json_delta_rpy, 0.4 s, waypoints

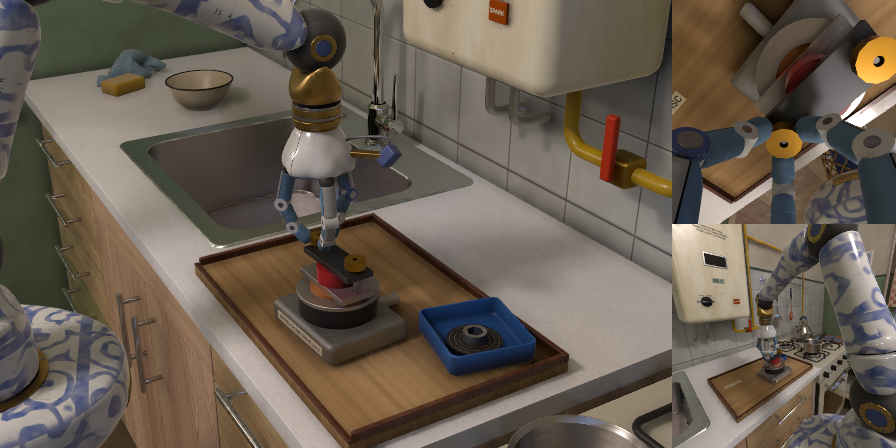R 490 60 137, 0 0 -100, -83 -56 0, 21, tips 0 -18 146, 16 9 146, -17 9 146. Base. Camera 308 -961 660, 17 88 -44, 98 -20 -2

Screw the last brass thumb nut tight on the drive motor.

{"arm": {"position": {"x": 0.1, "y": 0.1, "z": 0.7}, "rotation": {"roll": 0.0, "pitch": 0.0, "yaw": 9.4}, "grip": 0.17, "thumb": {"thumb_x": 0.0, "thumb_y": -2.1, "thumb_z": 0.4}, "index": {"index_x": 1.3, "index_y": 0.6, "index_z": 0.2}, "middle": {"middle_x": -2.0, "middle_y": 1.1, "middle_z": 0.4}}}
